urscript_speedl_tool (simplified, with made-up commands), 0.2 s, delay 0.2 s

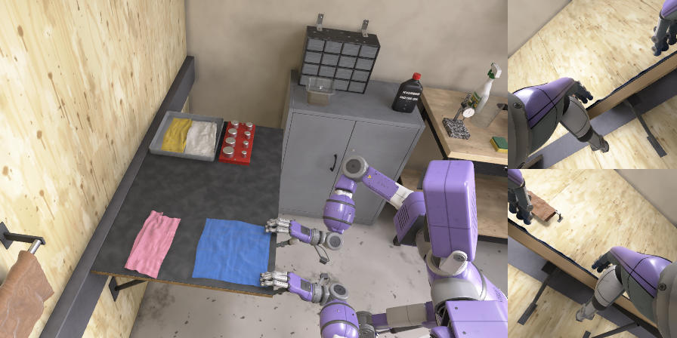R 173 1097 792, -86 50 9, -50 -87 5, 90, tips 15 -6 124, 21 99 126, 4 99 125, -13 99 122. L 153 1096 598, -86 50 9, 49 87 -5, 90, tips 15 6 124, 21 -99 126, 4 -99 125, -12 -100 122. Base. Camera 1980, 6 69 72, 100 -9 0

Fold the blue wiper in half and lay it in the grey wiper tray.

right: speedl(in_tool([0.002, -0.005, 0.017, 0.00, 0.00, 0.00]), a=5)
right: rq_move(17)
right: set_thumb([0.000, 0.000, 0.000])
right: set_index([0.000, 0.000, 0.000])
right: set_middle([0.000, 0.000, 0.000])
right: set_ring([0.000, 0.000, 0.000])
left: speedl(in_tool([-0.001, 0.004, 0.021, 0.00, 0.00, 0.00]), a=5)
left: rq_move(17)
left: set_thumb([0.000, 0.000, 0.000])
left: set_index([0.000, 0.000, 0.000])
left: set_middle([0.000, 0.000, 0.000])
left: set_ring([0.000, 0.000, 0.000])
set_base([0.000, 0.000, 0.00])
